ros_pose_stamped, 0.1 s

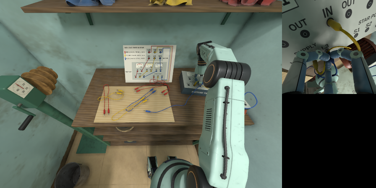R 529 -247 1000, -39 -23 -89, -76 -47 45, 6, tips 0 -7 129, 11 5 134, -12 5 134. Base. Camera 46 210 1521, 60 -1 -80, -1 -100 0
pose: {position: {x: 0.5294, y: -0.2472, z: 1.0000}, orientation: {x: 0.849, y: -0.476, z: -0.117, w: 0.199}}
gripper: {position: 0.0056}
thumb: {thumb_x: 0.0000, thumb_y: -0.0069, thumb_z: 0.1290}
index: {index_x: 0.0114, index_y: 0.0050, index_z: 0.1335}
middle: {middle_x: -0.0123, middle_y: 0.0045, middle_z: 0.1336}
base: {forward: 0.0000, left: 0.0000, turn_left: 0.000}

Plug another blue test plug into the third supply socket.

pose: {position: {x: 0.5304, y: -0.2472, z: 1.0000}, orientation: {x: 0.849, y: -0.476, z: -0.117, w: 0.198}}
gripper: {position: 0.0000}
thumb: {thumb_x: 0.0000, thumb_y: -0.0032, thumb_z: 0.1268}
index: {index_x: -0.0041, index_y: -0.0022, index_z: 0.1228}
middle: {middle_x: 0.0033, middle_y: -0.0017, middle_z: 0.1229}
base: {forward: -0.0002, left: 0.0001, turn_left: 0.000}
